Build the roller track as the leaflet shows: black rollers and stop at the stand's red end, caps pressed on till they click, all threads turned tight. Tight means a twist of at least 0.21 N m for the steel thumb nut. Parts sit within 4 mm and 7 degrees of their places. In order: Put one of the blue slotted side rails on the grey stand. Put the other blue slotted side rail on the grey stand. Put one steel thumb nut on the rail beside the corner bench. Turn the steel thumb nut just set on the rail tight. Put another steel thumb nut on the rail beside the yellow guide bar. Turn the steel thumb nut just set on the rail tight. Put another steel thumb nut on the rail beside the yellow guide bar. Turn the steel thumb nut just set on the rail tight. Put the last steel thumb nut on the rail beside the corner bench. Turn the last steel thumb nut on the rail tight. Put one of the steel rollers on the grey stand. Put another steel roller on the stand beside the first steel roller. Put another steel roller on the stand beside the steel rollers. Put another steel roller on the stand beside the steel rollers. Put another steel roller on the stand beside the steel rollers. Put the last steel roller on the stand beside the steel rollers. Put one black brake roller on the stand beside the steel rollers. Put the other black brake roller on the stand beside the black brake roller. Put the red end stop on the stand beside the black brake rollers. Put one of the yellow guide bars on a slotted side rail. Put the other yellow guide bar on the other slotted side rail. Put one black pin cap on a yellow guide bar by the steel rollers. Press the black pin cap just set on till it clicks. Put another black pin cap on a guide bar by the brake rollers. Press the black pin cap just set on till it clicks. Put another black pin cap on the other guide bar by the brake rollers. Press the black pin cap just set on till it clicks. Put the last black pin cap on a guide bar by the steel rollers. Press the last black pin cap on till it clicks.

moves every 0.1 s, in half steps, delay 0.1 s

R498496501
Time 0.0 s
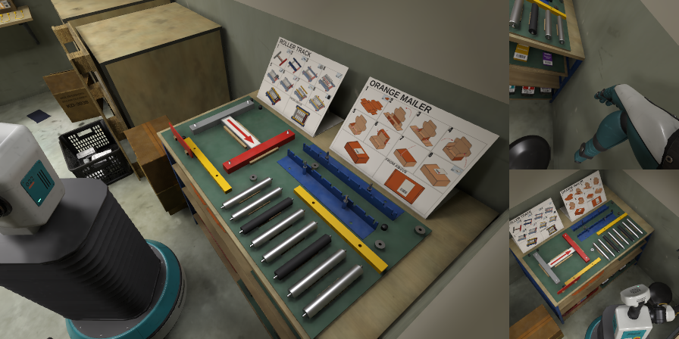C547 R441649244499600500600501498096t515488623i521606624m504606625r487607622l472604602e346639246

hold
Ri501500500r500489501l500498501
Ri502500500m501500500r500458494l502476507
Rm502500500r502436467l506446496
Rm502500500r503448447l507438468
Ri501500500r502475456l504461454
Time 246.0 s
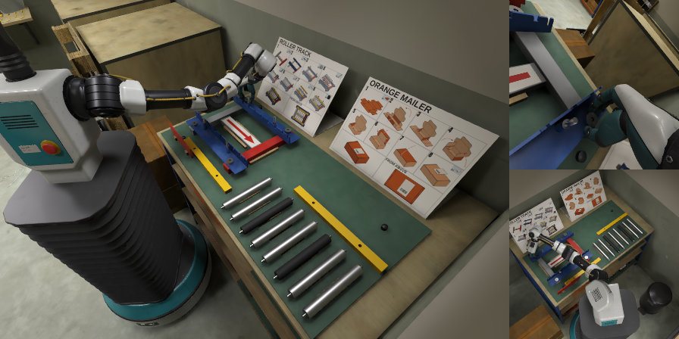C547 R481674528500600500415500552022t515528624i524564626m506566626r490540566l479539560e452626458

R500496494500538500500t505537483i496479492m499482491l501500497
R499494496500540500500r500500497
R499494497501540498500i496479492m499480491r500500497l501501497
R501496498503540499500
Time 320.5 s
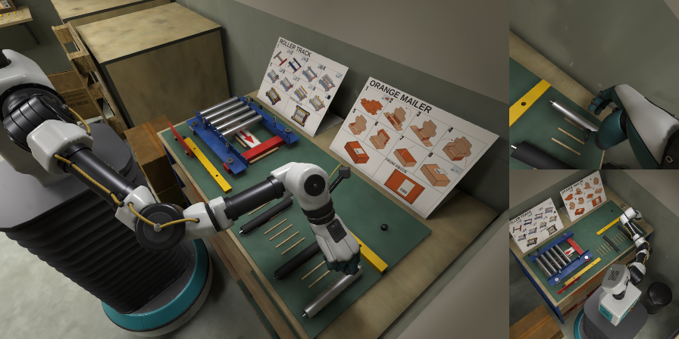C547 R540654316500600500559500419034t515523624i524571626m507571625r490540566l478539560e443617324

B502492493
hold
hold
hold
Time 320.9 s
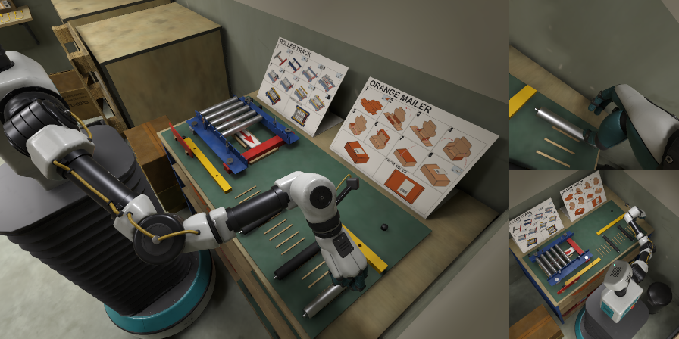C547 R540653310500600500557500418034t515523624i524571626m507571625r490540566l478539560e445617317

hold
hold
hold
hold
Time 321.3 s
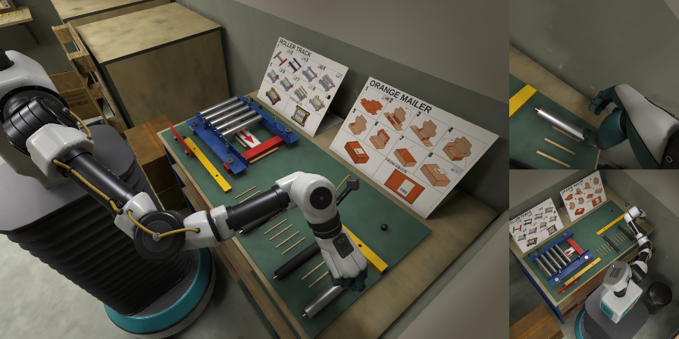C547 R541654310500600500557500418034t515523624i524571626m507571625r490540566l478539560e446618319

hold
R496494500
hold
R497516499
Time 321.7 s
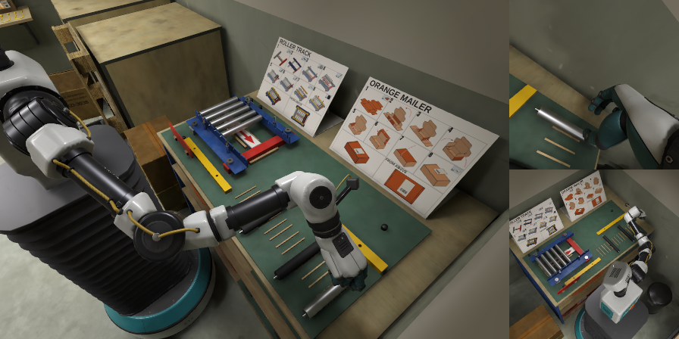C547 R541653310500600500557500418034t515523624i524571626m507571625r490540566l478539560e446618318

R496544500
R494568499
R494580499500502500500
R496580500
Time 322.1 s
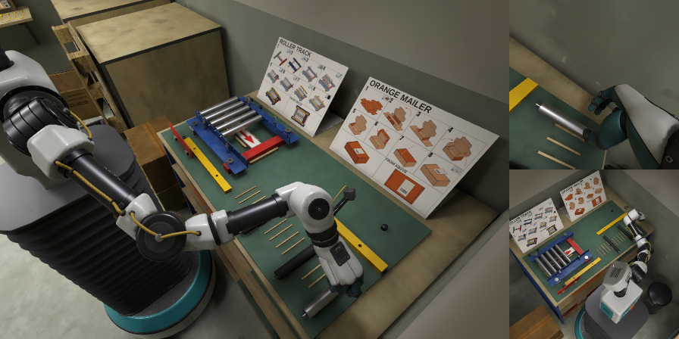C547 R540665310500600500557500418034t515523624i524571626m507571625r490540566l478539560e445621320

R497572502
R496558500
R496540500i500497500m499499500
R496520500t500504500i500494500m499495500
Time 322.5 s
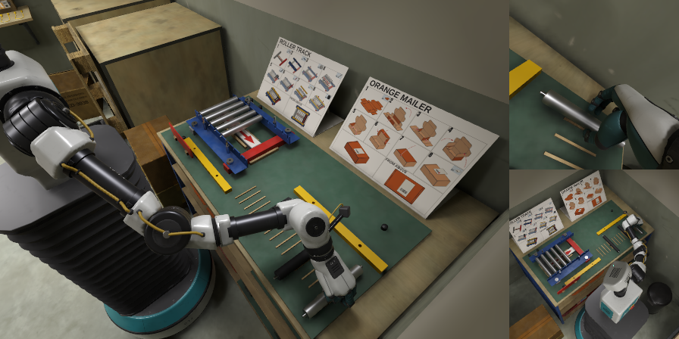C547 R540680310499600500557500418034t515523624i524571626m507571625r490540566l478539560e444627327

R497508502i500494500
R497500499t500504500i500493500m500495500
Rt500504500i500499499m500495500
Rt500499500m500495500
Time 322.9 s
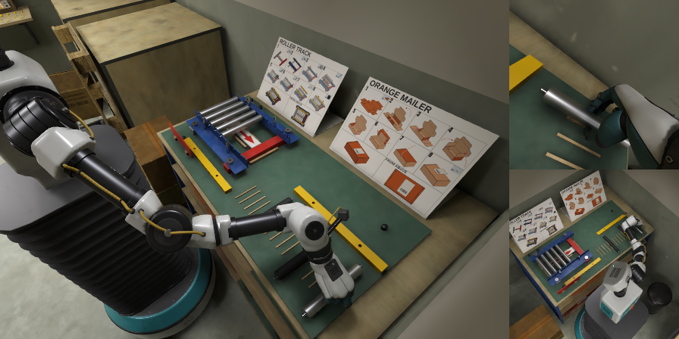C547 R540682310500600500557500417025t515525624i524565626m506566625r490540566l478539560e444629329

Rt500501499i499496499m500499499
Rt501513496i498490498m500494497r500500498l501500499
R497478502t502526492i498485496m500490495r500500497l501500497
R497450502t503532489i498483495m500486494
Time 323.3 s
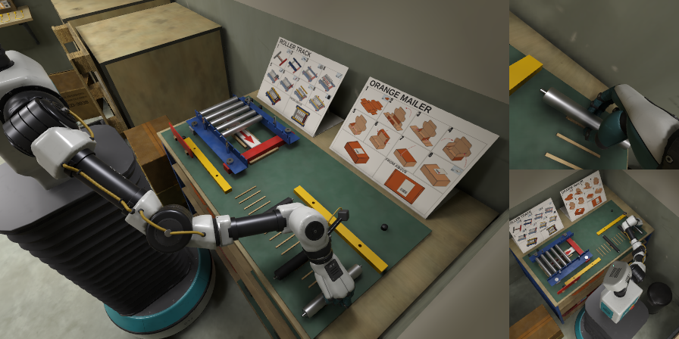C547 R540682310500600500556500417023t515526624i524564625m506565625r490540565l479539559e444628329

R497418502500498500500r500500497l501500497
R493396507500496500500t504530489i497484494r500500497l501501497
R485402528501484497500
R474430557499464498500r500500497l500500498
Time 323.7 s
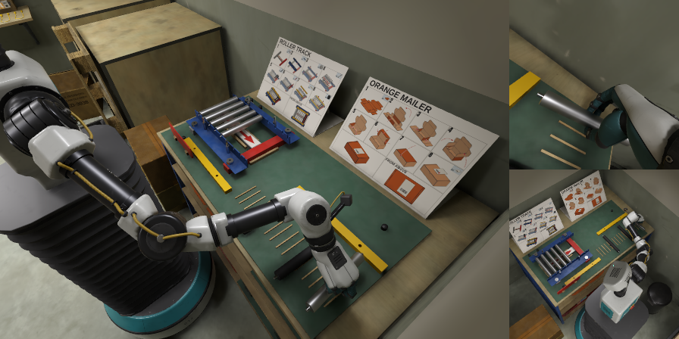C547 R540665311500600500559500419021t514527624i524563626m507564625r490540561l479540555e444624322

R465462579499452498500t505530488r500501497l500500498
R462480590498448497500
R463490595498446497500
R463494595499446498500t505530489m498486494r500501498l500501498
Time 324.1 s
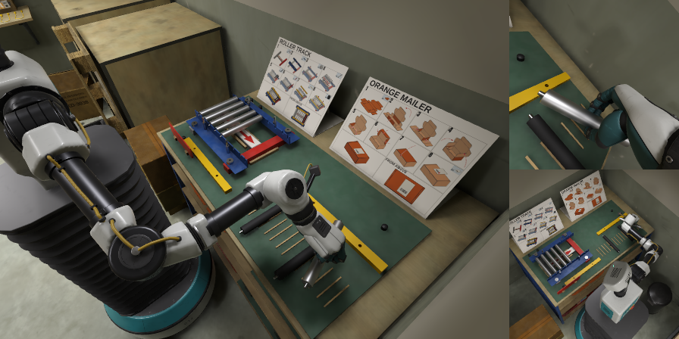C547 R533659328503600498583496444021t514527624i524563625m507564625r490541558l479540553e438615307

R463494592501446497500
R463492592501444497500
R463492592501446497500i498483494m499487495r499501499l500501499
R466492592502446496500
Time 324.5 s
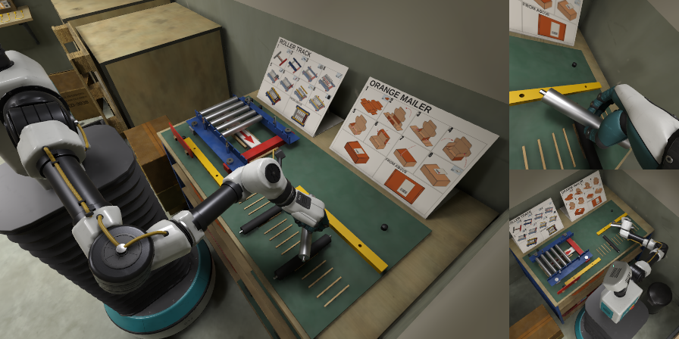C547 R526658347505600499598494481021t515527624i524563625m506564625r490541557l478541551e436605300

R466492592502446496500
R465492591500446496500
R466492592501446494500
R466492592502446496500
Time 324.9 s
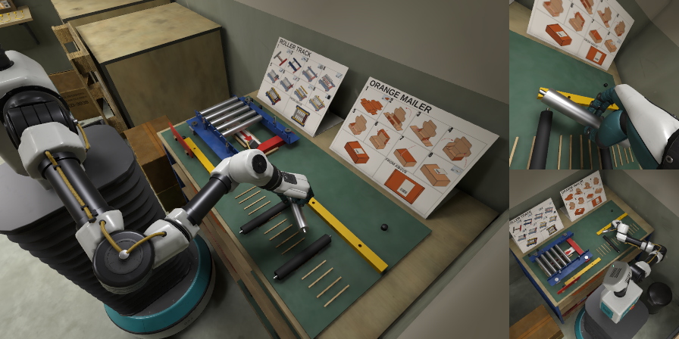C547 R518657366508600501598492520021t515527624i525563625m505564625r490542556l478542551e434611301

R467492590502448496500
R466492588502448496500
R465492591502446496500
R465492591502446496500
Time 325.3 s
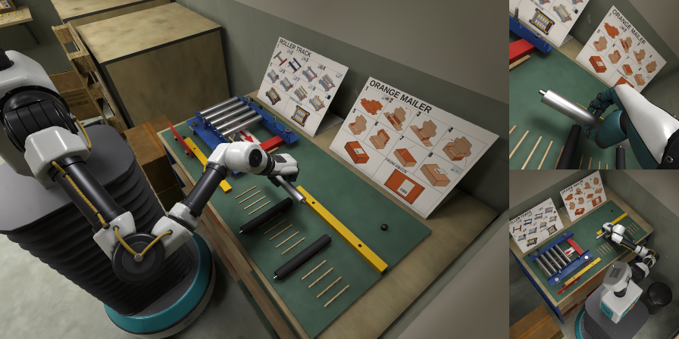C547 R511656386509599506582489556021t515527624i525563625m505564625r490542556l478542551e432626311

R467492590502446496500
R466492588503446498500
R466492588503446498500
R466490588503448498500
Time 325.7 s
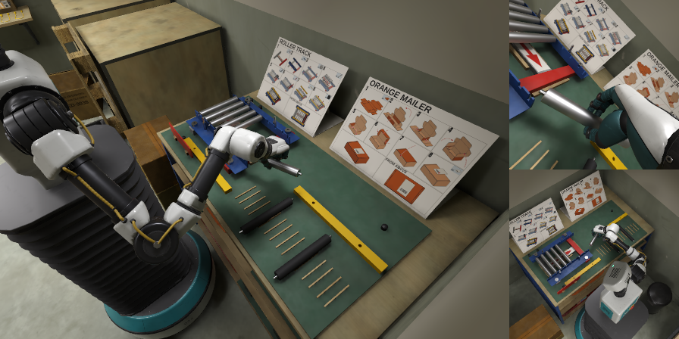C547 R504656405507599512553486584021t515527624i525563625m505564625r490542556l478542551e433638327

R466490588503448498500
R466492588503446498500
R466492588504446500500
R466490588504448500500
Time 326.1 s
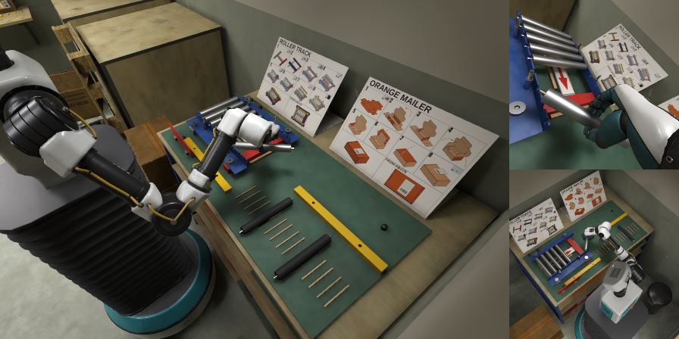C547 R497655425503599516516483597021t515527624i525563625m505564625r490542556l478542551e435644348

R466490588504448500500
R466490588504448500500
R467492587504448500500
R467492587504448500500
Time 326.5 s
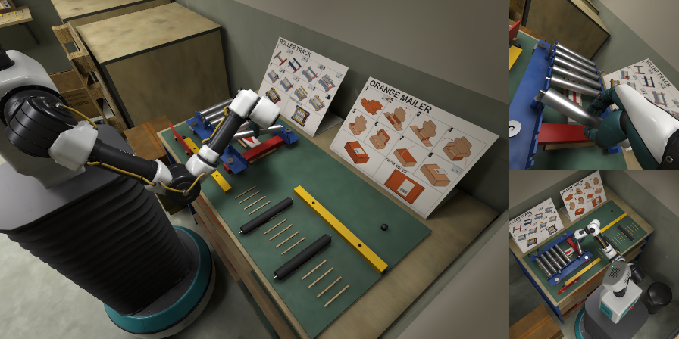C547 R490654444495598519478480596021t515527624i525563625m505564625r490542556l478542551e437642372

R468490584503450501500
R470490576503456501500
R478492554503468501500
R490494521
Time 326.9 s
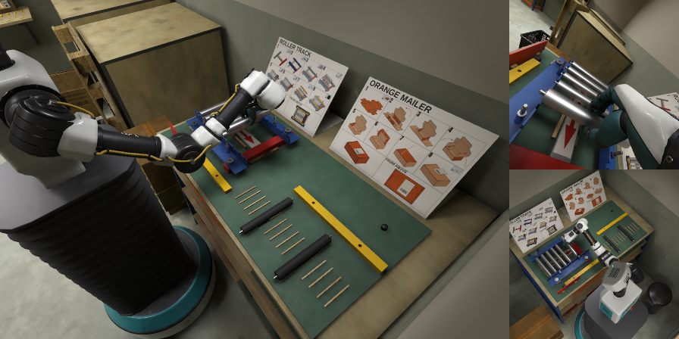C547 R484653461487597519447478581021t515527624i525563625m505564625r490542556l478542551e440631393

R497494502502498499500
hold
hold
R497512499498502501500
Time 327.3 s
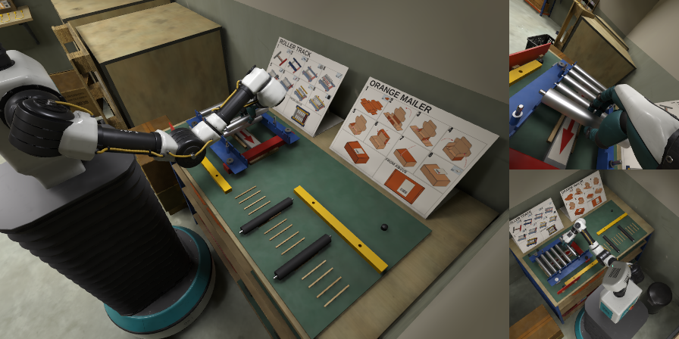C547 R483653462487597519444477580021t515527624i525563625m505564625r490542556l478542551e440629396

R497536499498504504500
R497552499498504504500i496482493m500488495r500501499
R497552499
R496540500
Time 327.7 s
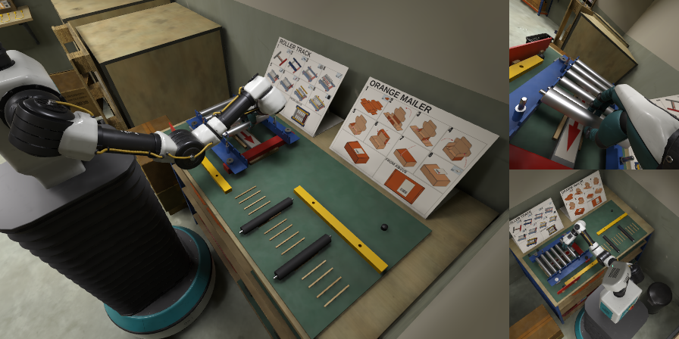C547 R483662462485597518446477581021t515527624i524563625m506564625r490542556l478542551e439630395

R496524500
R497512499
R497508499
R497506499
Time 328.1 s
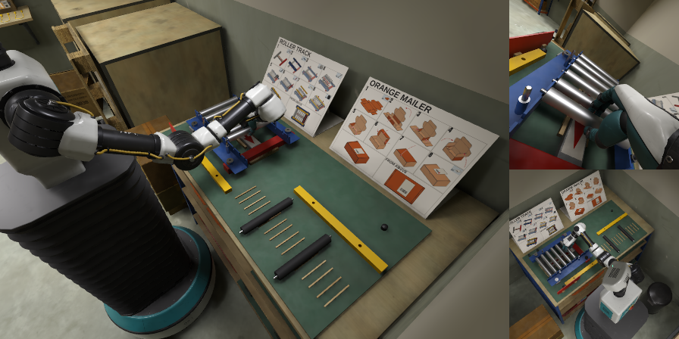C547 R483668462485597518446477581021t515527624i523563625m506564625r490543556l478542551e438631395

R497506499
R497502499
hold
hold
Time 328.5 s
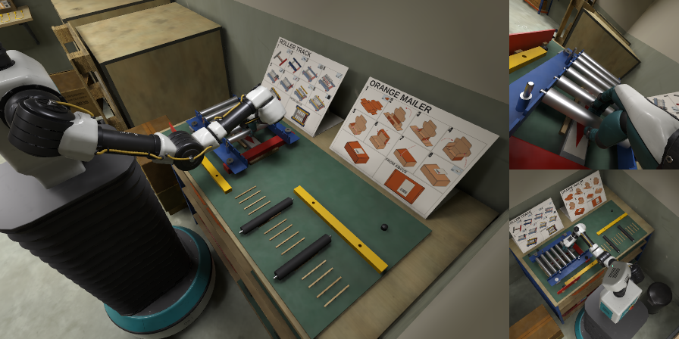C547 R483670462485597518446477581021t514527624i523563625m506564625r490543556l478542551e438631395

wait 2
Rt503522493i499487496m500492497
Rt501506499i500496499m500497499
Rt500499500i500501500m500501500
Rt500497500i499504500m500503500
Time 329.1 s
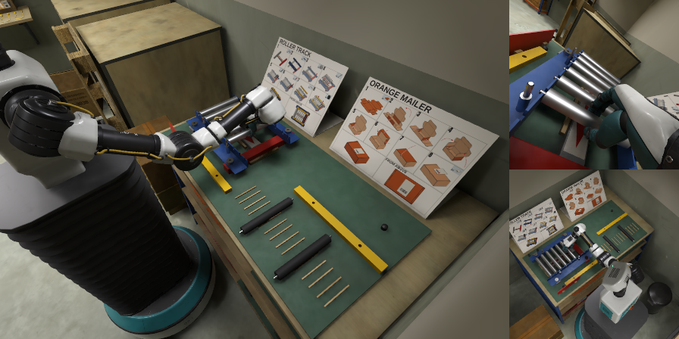C547 R483670462485597518446477581023t514526624i523563626m506564625r490543556l478542551e438631395

R497496499t500496500i499506500m500506500r500500501
Ri500507500m500506500r500499502l500499501
Rt501498500i501504500m500504500r500498506l501498505
Rt501500500r500499504l500499504
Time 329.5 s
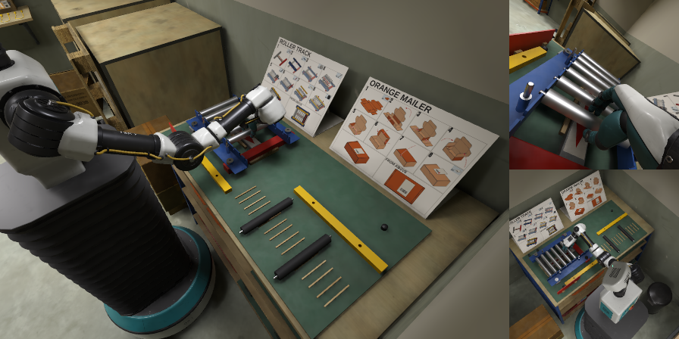C547 R483670462485597518446477581033t514522624i523570626m506570625r490542557l478541551e438631395

R497492499r500499503l501499506
R501468497t500501500r500498504
R504442488m500501500l501499504
R505430471499500498500l500500502
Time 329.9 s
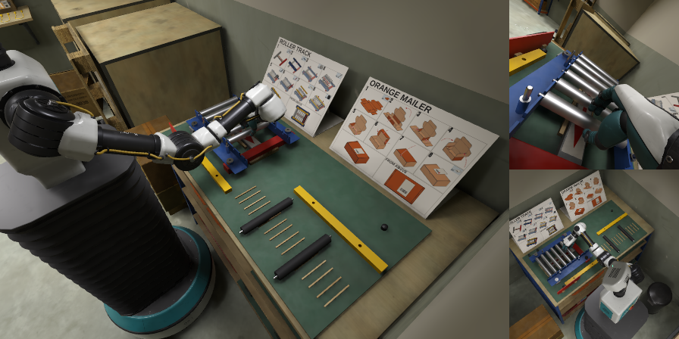C547 R484665462486597518446477581034t515522624i524571626m506571625r490540563l479539558e439631395

R505436452r500500502
R510460425496500498500r500501501l500500501
R513484404493500497500r500501501
R513496397492498495500r500501501
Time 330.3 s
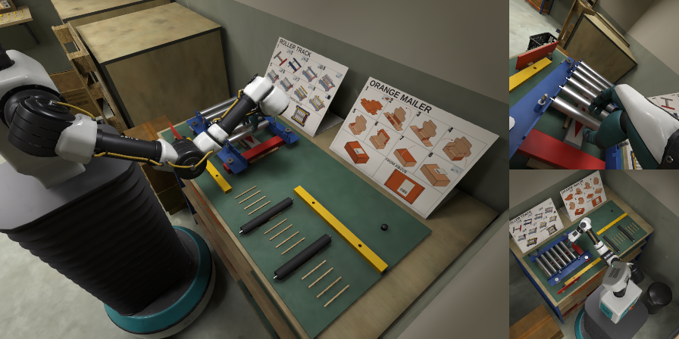C547 R486655449488598516446480582034t515523624i524571626m506572625r490540565l478539559e441632387

R514494399494498494500
R512494400495500496500
R513494397493500497500
R513494397493498497500
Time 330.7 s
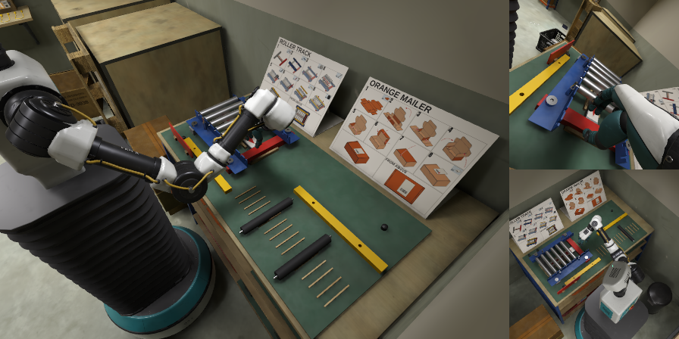C547 R489655426491599512445485582034t515523624i524571626m506572625r490540566l478539560e444636369

R514494399492498495500
R514494399494500494500
R514494399494500494500
R514496399493500497500
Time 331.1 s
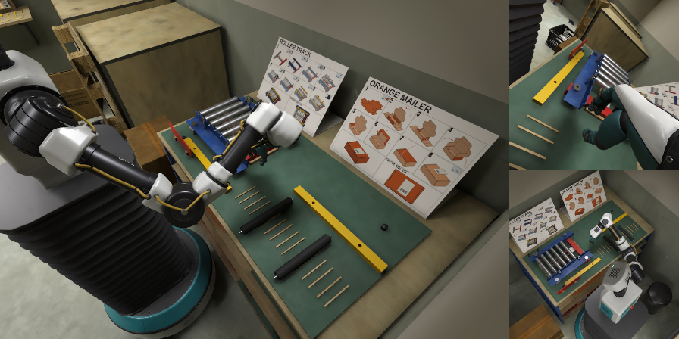C547 R493654404495600507444491582034t515523624i524571626m506572625r490540566l478539560e447633348

R514494399493498497500
R513494397494498494500
R512494400494500494500
R512494410495500496500
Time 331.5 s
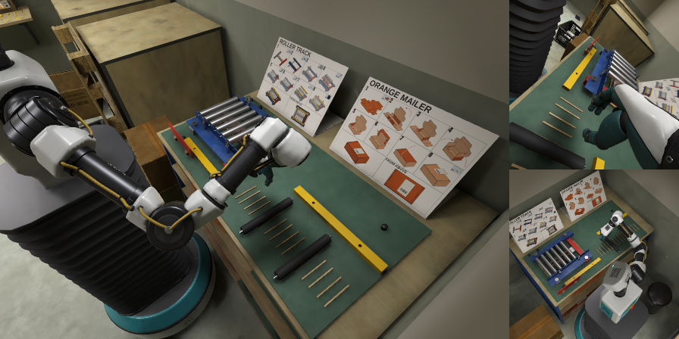C547 R497654382498600503443497582034t515523624i524571626m506572625r490540566l478539560e447623327

R509494428496500498500
R505496459
hold
hold
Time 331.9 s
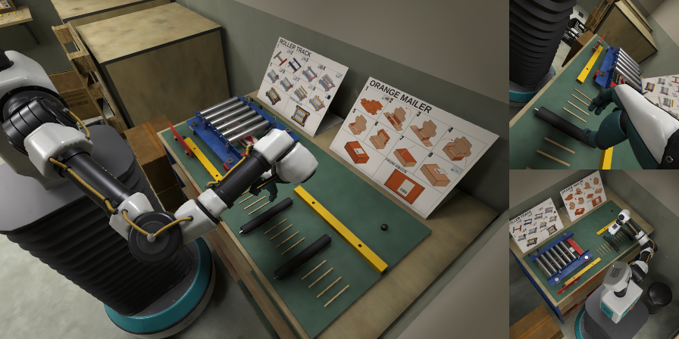C547 R499653369500600501443499582034t515523624i524571626m506572625r490540566l478539560e446614315

hold
hold
R496526500499500498500
R496558500
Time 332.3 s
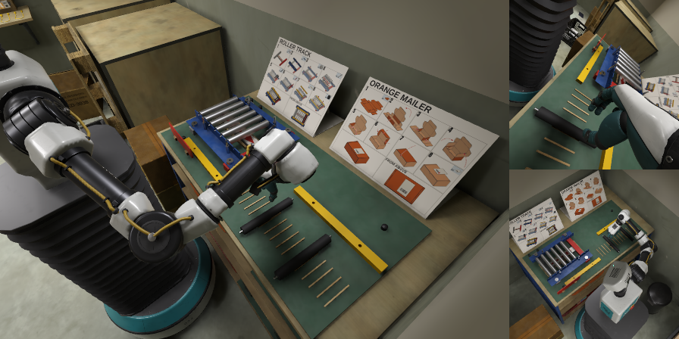C547 R499654369500600500443500582034t515523624i524571626m506572625r490540566l478539560e446614316

R497578502
R498580501
R497580502
R497570502
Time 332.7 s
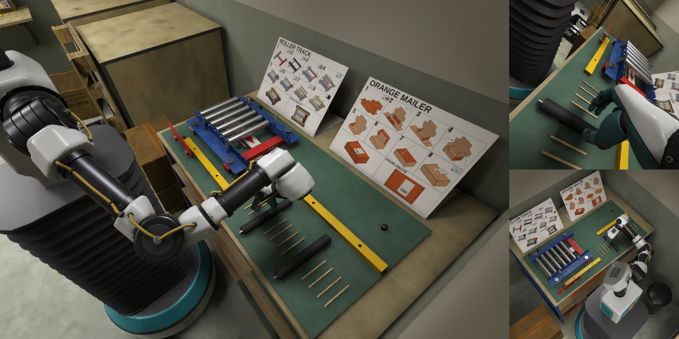C547 R499671369500600500443500582034t515523624i524571626m506572625r490540566l478539560e443622319

R496552500
R497532499t500505500i500495500m500495500
R498516501
R498504501t500505500i500494500m500495500
